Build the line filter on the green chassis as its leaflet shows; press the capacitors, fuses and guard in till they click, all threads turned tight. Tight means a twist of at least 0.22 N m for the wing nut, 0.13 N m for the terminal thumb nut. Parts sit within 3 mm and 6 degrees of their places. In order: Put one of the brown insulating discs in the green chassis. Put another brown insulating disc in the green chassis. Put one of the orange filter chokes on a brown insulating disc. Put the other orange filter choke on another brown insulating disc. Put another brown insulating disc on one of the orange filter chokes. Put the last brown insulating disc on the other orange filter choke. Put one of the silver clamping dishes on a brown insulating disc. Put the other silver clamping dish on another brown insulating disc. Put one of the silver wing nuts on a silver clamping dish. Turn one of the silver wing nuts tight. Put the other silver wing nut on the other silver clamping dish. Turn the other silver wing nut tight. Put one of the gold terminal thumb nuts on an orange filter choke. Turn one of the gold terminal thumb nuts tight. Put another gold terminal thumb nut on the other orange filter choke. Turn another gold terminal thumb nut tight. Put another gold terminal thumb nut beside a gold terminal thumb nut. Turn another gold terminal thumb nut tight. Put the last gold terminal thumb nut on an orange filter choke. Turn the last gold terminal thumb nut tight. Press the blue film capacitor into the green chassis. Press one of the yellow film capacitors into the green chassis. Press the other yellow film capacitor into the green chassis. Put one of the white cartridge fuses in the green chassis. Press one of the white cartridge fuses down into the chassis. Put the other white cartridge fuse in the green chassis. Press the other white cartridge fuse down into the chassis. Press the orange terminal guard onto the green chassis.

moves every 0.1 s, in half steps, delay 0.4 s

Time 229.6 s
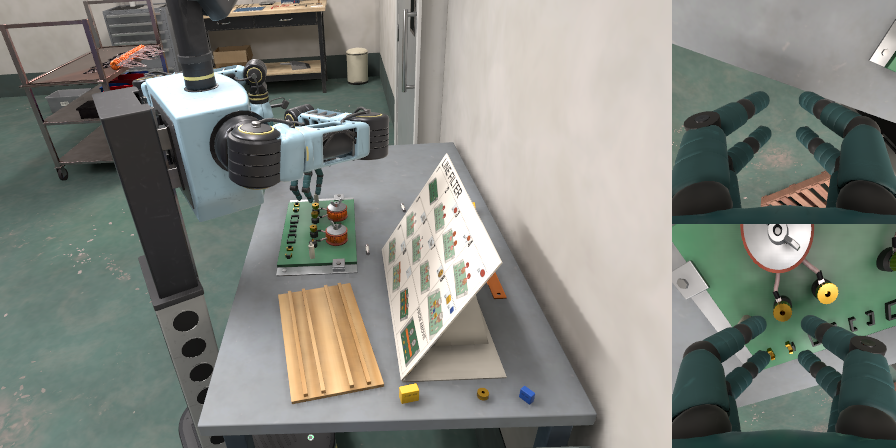C532 R477654550500600500458500409029t519477631i519523631m481522631r481478631e517592485 L440642609500600500532500405025t519520631i519480631m481480631r481520631e365594596

R570446349497540501500
R576452347497542501500
R583452351496542500500
R589452357496542500500
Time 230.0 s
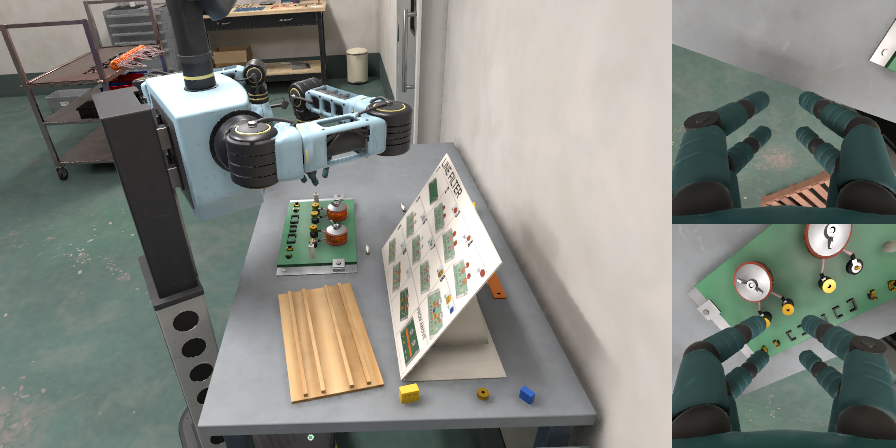C532 R485637532500600502443502418030t519477631i519523631m481523631r481477631e528585467 L440642609500600500532500405025t519520631i519480631m481480631r481520631e365594596

R597452362496542500500
R604452366497542501500
R610452372497542501500
R615452375497542501500
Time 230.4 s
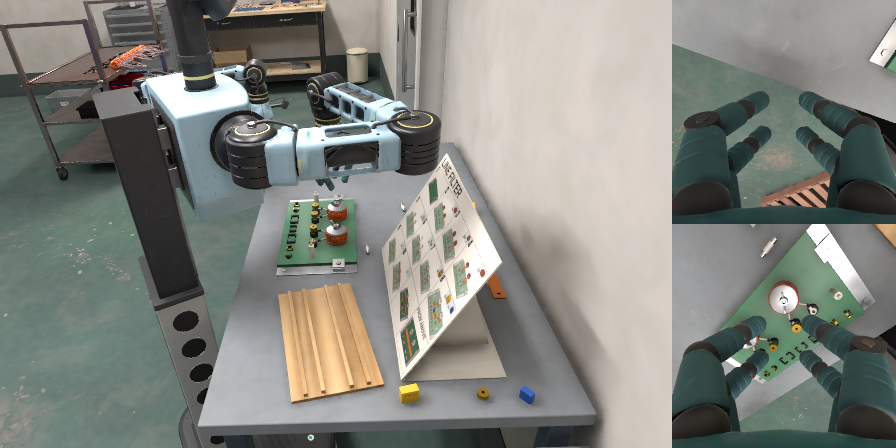C532 R499629507501600502425502434030t519477631i519523631m481523631r481477631e534582438 L440642609500600500532500405025t519520631i519480631m481480631r481520631e365594596

R618452382496542500500
R623452385496544500500
R626452388496542500500
R629454390498542499500
